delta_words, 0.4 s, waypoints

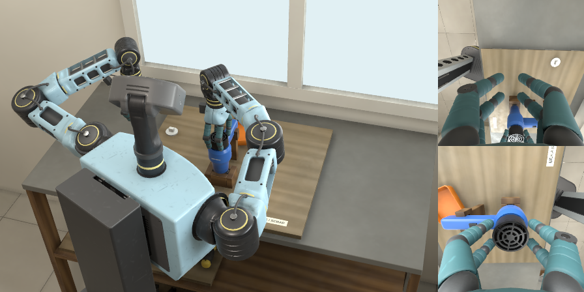R -63 1250 1465, 0 100 0, -32 0 -95, 54, tips 19 -35 131, 19 35 131, -19 35 131, -19 -35 131. L -306 1188 1519, 0 100 0, 30 0 95, 22, tips 19 19 131, 19 -19 131, -19 -19 131, -19 19 131. Base. Camera 1444, -3 66 75, 100 5 0

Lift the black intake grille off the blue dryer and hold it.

R away 1 ccw 3 close 24t500509500i500489499m500489499r500511499 L cw 1 open 1t500500500i500499500m500499500r500501500 B500499500
